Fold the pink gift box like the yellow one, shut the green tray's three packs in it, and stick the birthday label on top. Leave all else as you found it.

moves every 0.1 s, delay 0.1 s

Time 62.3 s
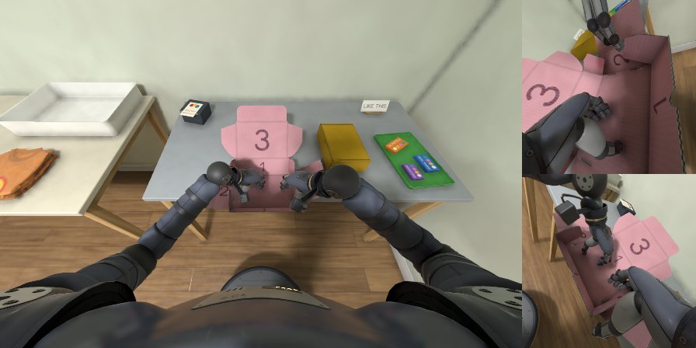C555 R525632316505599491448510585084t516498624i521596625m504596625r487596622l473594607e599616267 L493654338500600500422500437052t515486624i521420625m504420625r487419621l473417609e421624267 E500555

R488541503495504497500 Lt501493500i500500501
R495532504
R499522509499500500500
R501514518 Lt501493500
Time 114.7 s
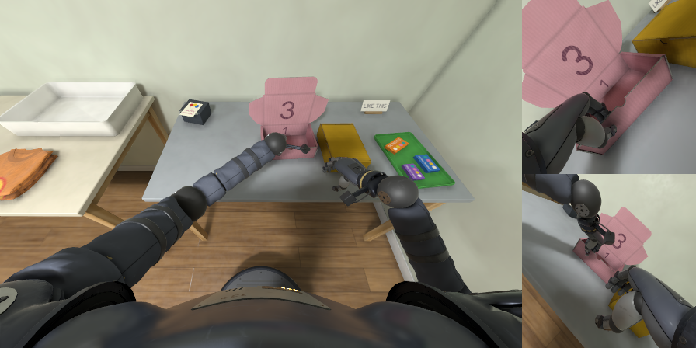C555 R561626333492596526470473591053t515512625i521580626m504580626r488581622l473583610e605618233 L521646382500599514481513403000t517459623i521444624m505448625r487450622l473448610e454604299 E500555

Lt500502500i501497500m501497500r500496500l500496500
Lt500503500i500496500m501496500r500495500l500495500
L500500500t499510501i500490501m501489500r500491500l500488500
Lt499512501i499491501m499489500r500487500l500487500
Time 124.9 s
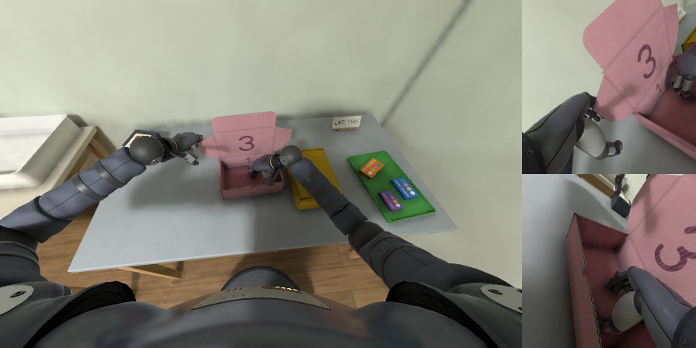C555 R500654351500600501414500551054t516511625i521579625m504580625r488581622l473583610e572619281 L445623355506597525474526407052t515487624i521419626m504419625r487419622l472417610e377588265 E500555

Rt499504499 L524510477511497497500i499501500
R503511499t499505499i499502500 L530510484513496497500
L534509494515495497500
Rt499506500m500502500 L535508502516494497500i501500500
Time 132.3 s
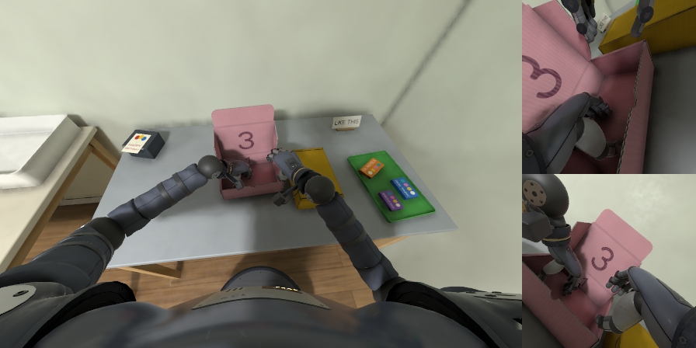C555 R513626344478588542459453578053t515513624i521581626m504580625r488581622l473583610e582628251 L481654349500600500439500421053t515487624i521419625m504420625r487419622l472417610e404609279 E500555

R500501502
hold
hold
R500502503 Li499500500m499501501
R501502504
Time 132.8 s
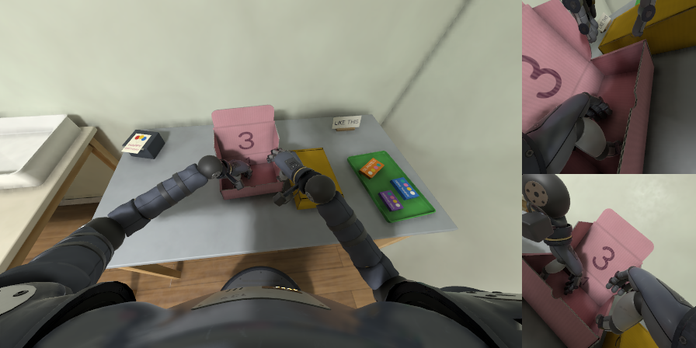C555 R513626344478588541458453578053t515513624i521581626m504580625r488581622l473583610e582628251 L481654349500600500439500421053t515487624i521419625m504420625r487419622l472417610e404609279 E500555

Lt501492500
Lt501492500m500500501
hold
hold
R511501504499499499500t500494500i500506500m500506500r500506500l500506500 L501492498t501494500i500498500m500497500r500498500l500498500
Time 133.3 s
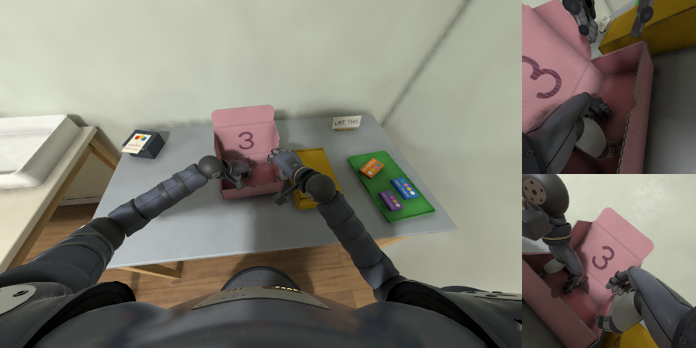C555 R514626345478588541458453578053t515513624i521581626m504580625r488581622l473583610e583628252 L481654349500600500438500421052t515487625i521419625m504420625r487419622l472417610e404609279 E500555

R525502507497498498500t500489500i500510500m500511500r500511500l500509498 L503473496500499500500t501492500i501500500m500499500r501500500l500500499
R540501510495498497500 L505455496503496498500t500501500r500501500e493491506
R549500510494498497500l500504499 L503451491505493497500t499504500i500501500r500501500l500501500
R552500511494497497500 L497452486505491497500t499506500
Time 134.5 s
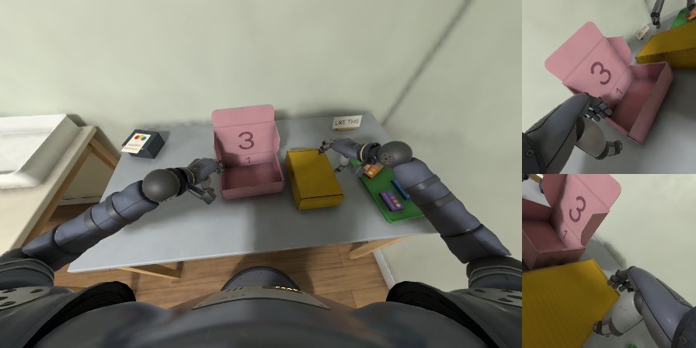C555 R571629356489598518444479580074t515502624i521591626m504591625r488592622l472593608e623597258 L459626330507598519466520408052t515487625i521419625m504419625r488419622l472417609e379596255 E500555

R551506512494497496500 L495501498
R551507511494497496500
R551509511494497495500 L500501500500500500500
R550510511494497495500
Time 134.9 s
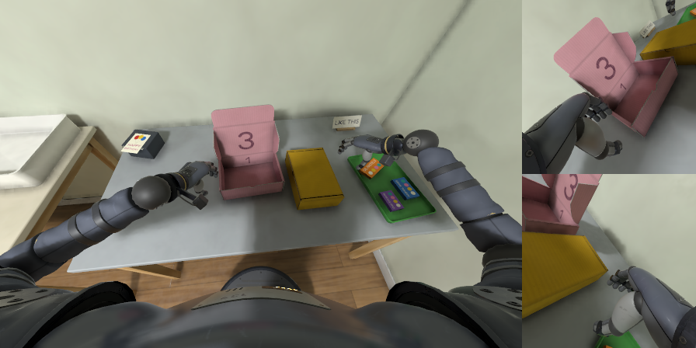C555 R593631361494599509439489579074t515502624i521591626m504591625r488592622l472593608e624592262 L457627328507598519467521408052t515487625i521419625m504419625r488419622l472417609e378595253 E500555

R549512511494498496500
R549514511495498497500
R548516511497498497500
R539516508
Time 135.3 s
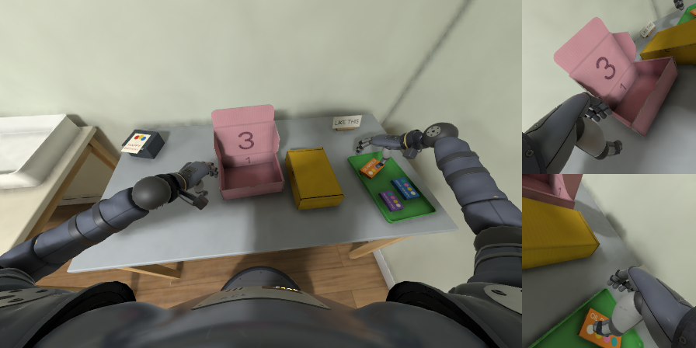C555 R615637366498600501436498577074t515502624i521591626m504591625r488592622l472593608e621590272 L457627328507598520467521408052t515487625i521419625m504419625r488419622l472417609e378595253 E500555

R528514505
R515509502
R505503501
hold
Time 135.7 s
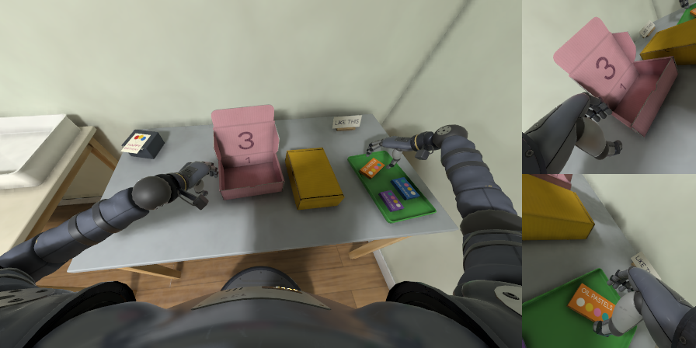C555 R625642368499600500436499577074t515502624i521591626m504591625r488592622l472593608e619589277 L457627328507598520467521408052t515487625i521419625m504419625r488419622l472417609e378595253 E500555

hold
hold
R500500500499500500500
L500499499
L500499498
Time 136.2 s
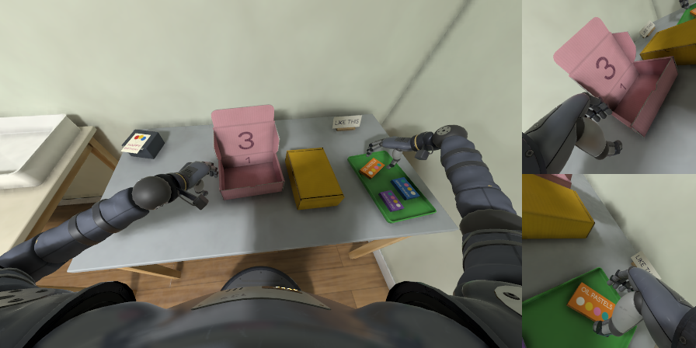C555 R625642368500600500436500577074t515502624i521591626m504591625r488592622l472593608e619589277 L457627328507598520467521408052t515487625i521419625m504419625r488419622l472417609e378595253 E500555

hold
hold
hold
R500507500
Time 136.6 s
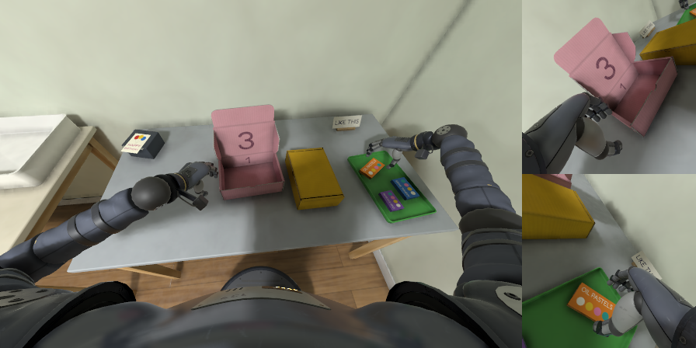C555 R625642368500600500436500577074t515502624i521591626m504591625r488592622l472593608e619589277 L457626328507598520467521408052t515487625i521419625m504419625r488419622l472417609e378595253 E500555

R500515500
R500518500
R500518500
R500520500
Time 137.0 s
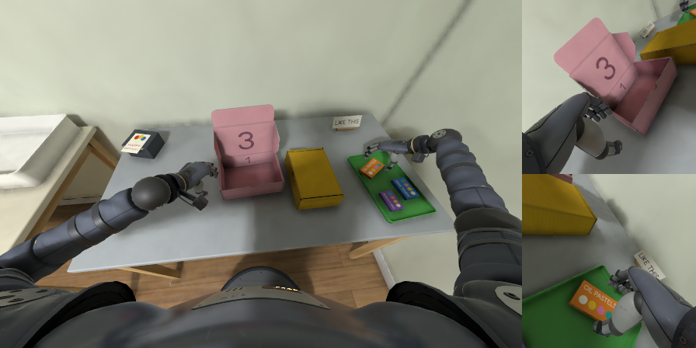C555 R625647368500600500436500577074t515502624i521591626m504591625r488592622l472593608e617591278 L457626328507598520467521408052t515487625i521419625m504419625r488419622l472417609e378595253 E500555

R500520500
R500513500
hold
R500502499
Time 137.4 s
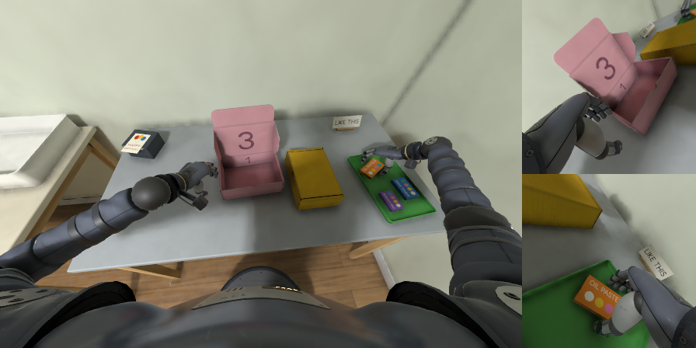C555 R625654368499600500436500577074t515502624i521591626m504591625r488592622l472593608e615592280 L457626328507598520467521408052t515487625i521419625m504419625r488419622l472417609e378595253 E500555

Rt500506500i500498499m500495500r500496500l500492502
Rt500513500i500490499m500488500r500488500l500484502
Rt500513500i500489500r500488500l500485501
Rt500512500i500487500m500488500r500488500l500489500
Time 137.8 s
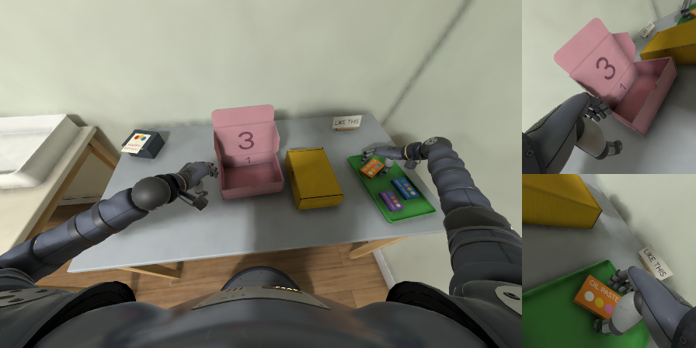C555 R625654368500600500436500577062t515508624i521585625m504585625r488584622l472582610e615592280 L457626328507598520467521408052t515487625i521419625m504419625r488419622l472417609e378595253 E500555

Rt500511500i500488500m500488500r500488500l500490499
Rt500499500i500498500m500501500r500500499l500496500
Rt500506500m500501500r500499500l500503500
Rt500514499i500498500m500501500r500499500
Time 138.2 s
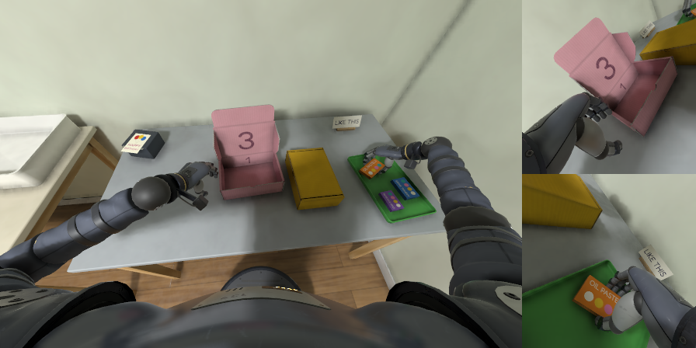C555 R625654368500600500436500577054t515510625i521578625m504578625r487577622l472572609e615592280 L457626328507598520467521408052t515487625i521419625m504419625r488419622l472417609e378595253 E500555

Rt501517498i500496499r500498500
Rm500497499
R500500500t500516498i500491499m500494499r500497499l500498500
R500489500
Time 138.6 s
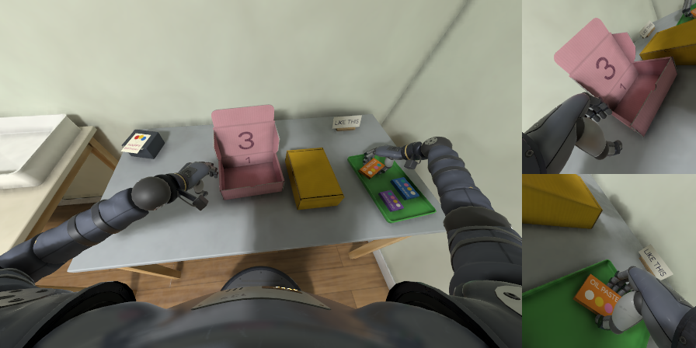C555 R625654368500600500436500577052t516513624i521580625m504580625r487579622l472577609e615592280 L457626328507598520467521408052t515487625i521419625m504419625r488419622l472417609e378595253 E500555

R500475500
R501467500
R500468499
R500480500
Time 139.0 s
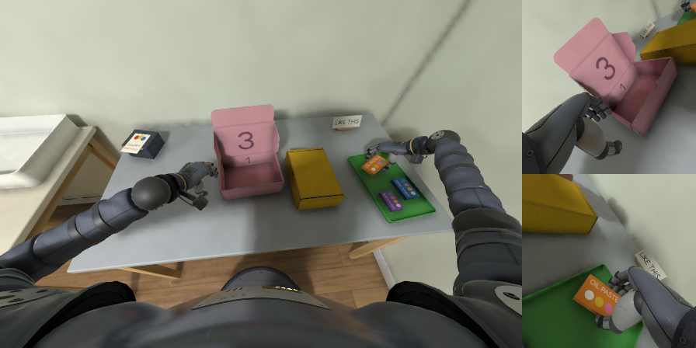C555 R625644368500600500436500577052t516513624i521579625m504579625r487578621l473575609e619589277 L457626328507598520467521408052t515487625i521419625m504419625r488419622l472417609e378595253 E500555

hold
R500500500
hold
R499497499
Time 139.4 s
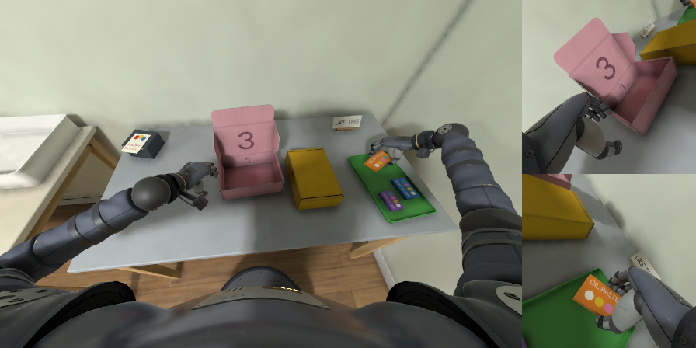C555 R625641368500600500436500577052t516513624i521579625m504579625r487578621l473575609e619589277 L457626328507598520467521408052t515487625i521419625m504419625r488419622l472417609e377595253 E500555

R494489498
R486482496
R472479492t498516498i500492499
R460481487500499500500
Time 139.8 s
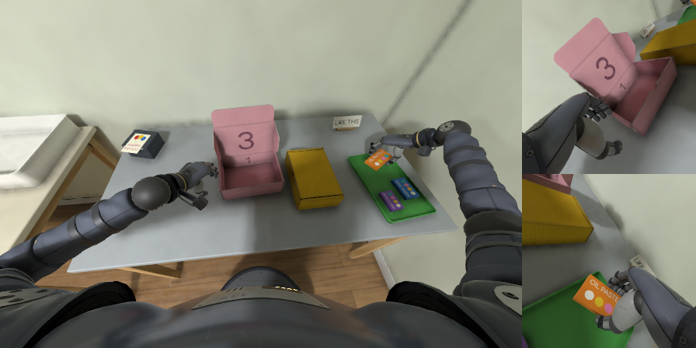C555 R621635366500600500436500577052t516513624i521579625m504579625r487578621l473575609e622589272 L457626328507598520467521408052t515487625i521419625m504419625r488419622l472417609e377595253 E500555

R452486485500498500500
R451490485500497500500
R450493485500497501500
R450495485500497501500e502502492
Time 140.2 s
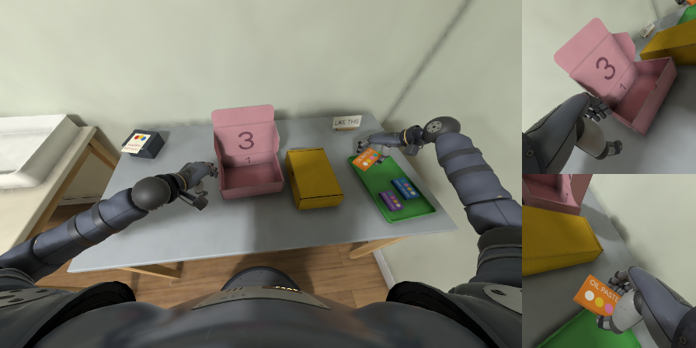C555 R601630360500600500433500575052t514513624i521579625m504579625r487579621l473575609e624591266 L457626328507598520467521408052t515487625i521419625m504419625r488419622l472417609e378595253 E500555

R450496485500496500500
R450497485500496500500
R449498485500497501500
R450498485500497501500
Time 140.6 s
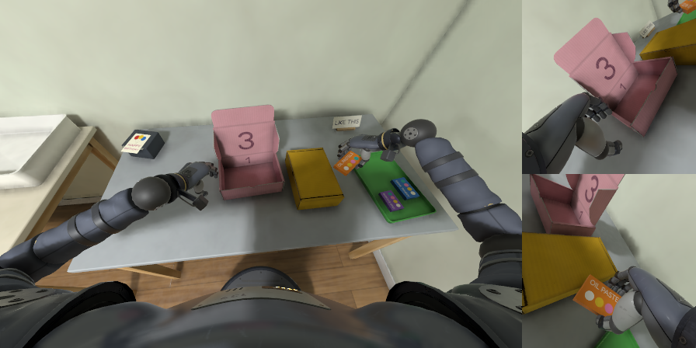C555 R579628354500600500430500571052t514513624i521579625m504579625r487579621l473575609e623593265 L457627328507598520467521408052t515487625i521419625m504419625r488419622l472417609e378595253 E500555

R450497486500497500500
R449498486500497500500
R449498486500496501500
R450498487500496501500
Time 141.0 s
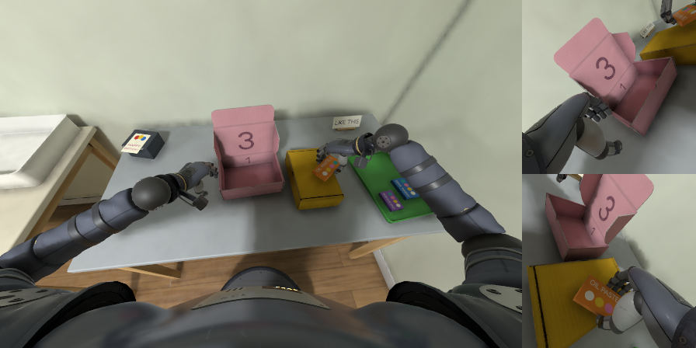C555 R557628347500600500427500568052t514513624i521579625m504579625r487579621l473575609e618598269 L457627328507598520467521408052t515487625i521419625m504419625r488419622l472417609e378595253 E500555

R450498487499497500500
R449498487500497500500
R449499488500497500500
R449500489500497500500
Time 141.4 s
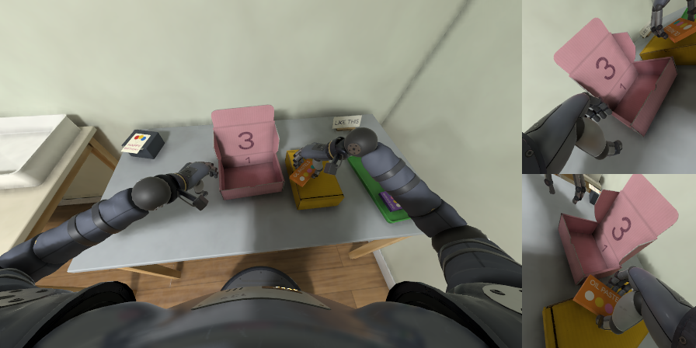C555 R536627342500600500423500564052t514513624i521579625m504579625r487579621l473575609e607604276 L457627328507598520467521408052t515487625i521419625m504419625r488419622l472417609e378595253 E500555

R448499493500497501500
R448499497500497501500
R449499505500498500500
R451501514
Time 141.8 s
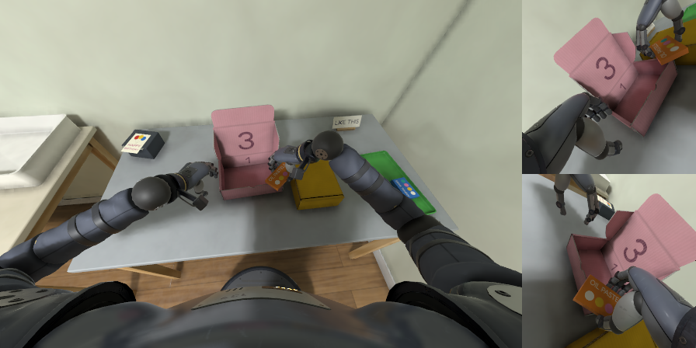C555 R513627339500600500421500561052t514513624i521579625m504579625r487579621l473575609e592608285 L457627328507598520467521408052t515487625i521419625m504419625r488419622l472417609e378595253 E500555

R456505523
R463511529
R473525526
R482540519
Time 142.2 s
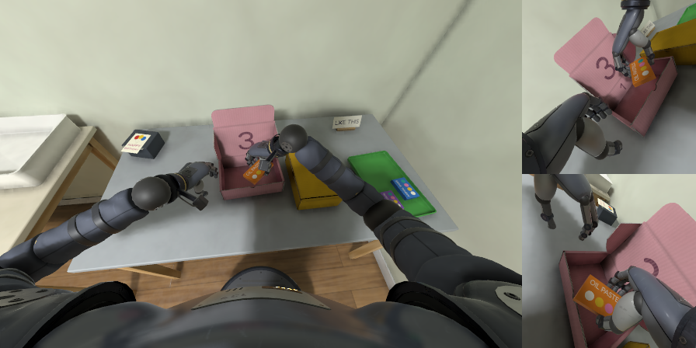C555 R495630349500600499421500561052t514513624i521579625m504579625r487579621l473575609e576608293 L457627328507598520467521408052t515487625i521419625m504419625r488419622l472417609e378595253 E500555

R491549510
R497549505
R500537502
R501522500t500512499i500494500m500496500r501498500
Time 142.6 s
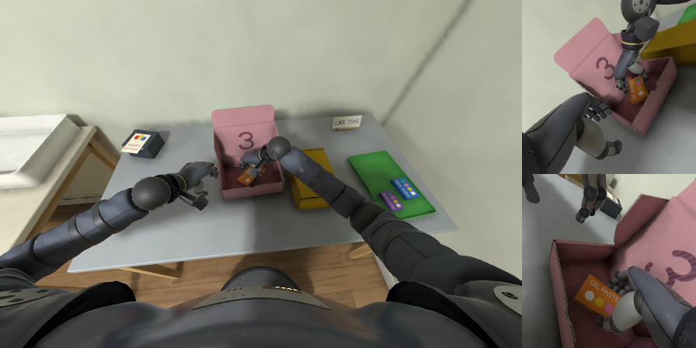C555 R491650353500600499421501561052t514513624i521579625m504579625r487579621l473575609e572613290 L457627328507598520467521408052t515487625i521419625m504419625r488419622l472417609e378595253 E500555

R501510500t500504500i500498500m500499500r500499500
R501505500t500499500i500501500m500501500r500501500l500501500
Rt500498500i500502500m500502500r500502500l500503500
Rt500497500i500504500m500504500r500504500l500504500
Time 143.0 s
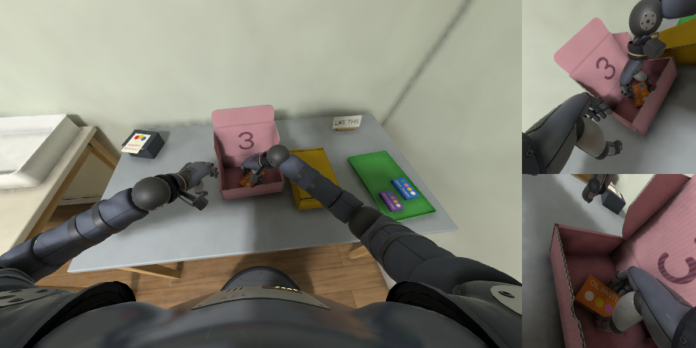C555 R491654354500600500421500561054t515511625i521580625m504579625r487579622l473575609e572613289 L457627328507598520467521408052t515487625i521419625m504419625r488419622l472417609e378595253 E500555

Rt500496500i500505500m500505500r500505500l500505500
R500499500t500493500i500509500m500509500r500508500l500513499
R500489499i500509500m500509500
R501476499t500497500i500505500m500507500
